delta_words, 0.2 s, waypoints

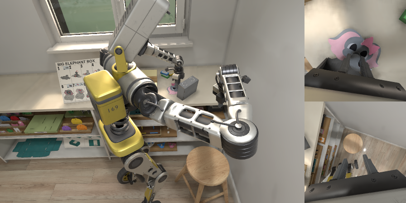R 294 605 605, 18 98 11, 53 0 -85, 46. L 146 886 1155, 0 100 0, 48 0 88, 28. Base. Camera 923, -4 67 74, 100 5 0

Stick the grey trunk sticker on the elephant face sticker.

L right 1 down 11 away 2 close 5 B500500500
